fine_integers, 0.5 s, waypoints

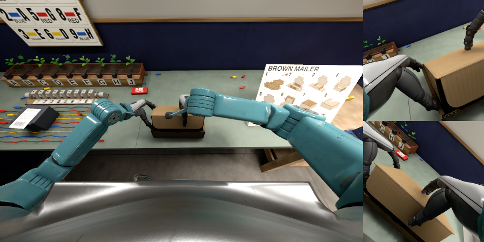R 408 -7 132, 0 10 -100, 99 10 1, 81, tips 15 -3 125, 21 89 126, 4 96 125. L 432 143 84, -1 -44 -90, -100 -3 2, 96, tips 15 12 122, 21 -106 124, 4 -107 126. Base. Head 0 57. Camera 93 0 566, 54 0 -84, 0 -100 0
40772,-723,13179,-20572,-22796,-1111,8065,1498,-310,12524,2074,8874,12571,416,9636,12548,43202,14280,8406,19963,-19224,4445,9600,1532,1172,12216,2125,-10619,12375,366,-10673,12569,0,0,0,3,9984

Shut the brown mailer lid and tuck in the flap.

40085,-675,11566,-21440,-23855,-3334,6274,1494,192,12621,2078,8676,12574,416,9461,12548,43182,14333,7658,20057,-19155,4303,8756,1407,672,12314,1913,-9671,12612,384,-10714,12545,2,8,0,9,9984
